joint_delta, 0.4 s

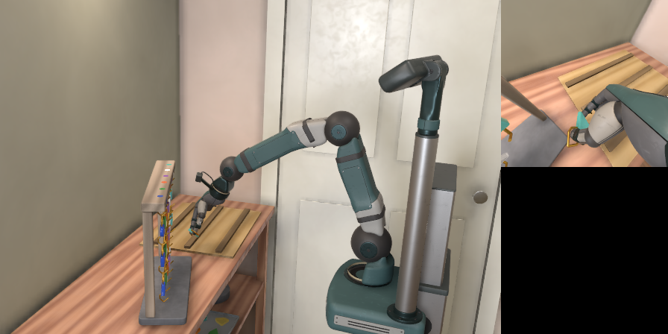R joints -1 13 110 29 65, 601 45 91, 15 55 -82, 60 -71 -37, 15, tips 15 25 124, 15 68 125, 6 43 69. Torso joints 468. Base. Camera -97 1491 798, 32 -90 -30, -94 -34 3

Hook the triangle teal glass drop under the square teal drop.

R452445560505919485t500503500i500497500m500500500 B500500500
